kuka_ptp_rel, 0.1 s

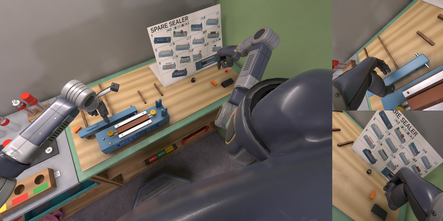R joints 53 39 3 73 31 -94 -57, 444 -545 134, 0 0 -100, 99 14 0, 0, tips 21 44 80, 18 48 124, 6 44 75, -10 40 66, -22 38 59. L joints 22 57 -83 85 39 -84 61, 490 38 90, -29 0 -96, -96 -1 29, 38, tips 15 -20 124, 23 -73 125, 6 -74 125, -10 -40 66, -21 -39 59. Torso joints 618. Base. Head -30 60. Camera 92 -35 682, 43 -25 -87, -50 -87 0

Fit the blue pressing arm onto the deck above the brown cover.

L: PTP_REL {A1 -0.05, A2 -0.24, A3 -0.12, A4 -0.30, A5 -0.23, A6 0.33, A7 -0.04}
L: GRIP(38.7)
